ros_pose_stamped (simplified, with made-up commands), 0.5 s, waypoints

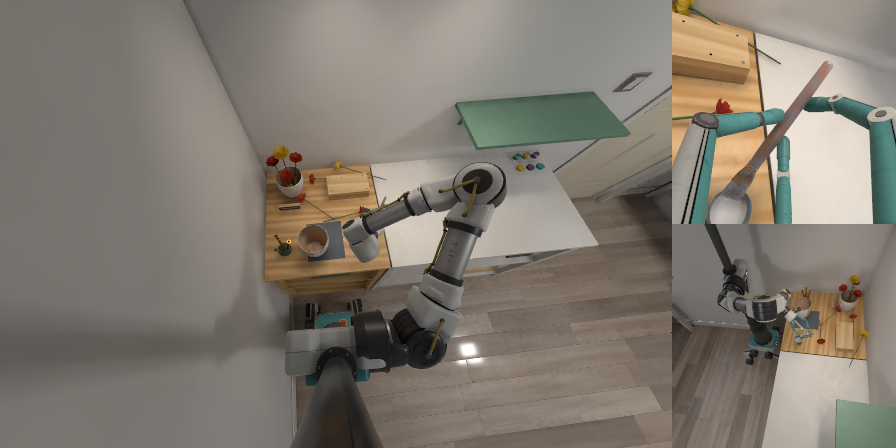R 516 -229 994, 75 -37 -55, -44 -90 1, 30, tips 0 -5 198, 25 15 199, -26 14 200. Base. Camera 69 -12 1854, 42 -3 -91, -8 -100 0
pose: {position: {x: 0.5157, y: -0.2294, z: 0.9940}, orientation: {x: 0.858, y: -0.196, z: 0.462, w: 0.110}}
gripper: {position: 0.0297}
thumb: {thumb_x: 0.0000, thumb_y: -0.0054, thumb_z: 0.1983}
index: {index_x: 0.0251, index_y: 0.0146, index_z: 0.1994}
middle: {middle_x: -0.0258, middle_y: 0.0141, middle_z: 0.2001}
base: {forward: 0.0000, left: 0.0000, turn_left: 0.000}

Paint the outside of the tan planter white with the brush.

pose: {position: {x: 0.4966, y: -0.2287, z: 0.9570}, orientation: {x: 0.854, y: -0.169, z: 0.479, w: 0.110}}
gripper: {position: 0.0275}
thumb: {thumb_x: 0.0000, thumb_y: 0.0123, thumb_z: 0.1907}
index: {index_x: 0.0232, index_y: 0.0013, index_z: 0.1972}
middle: {middle_x: -0.0246, middle_y: 0.0008, middle_z: 0.1981}
base: {forward: 0.0000, left: -0.0001, turn_left: 0.000}
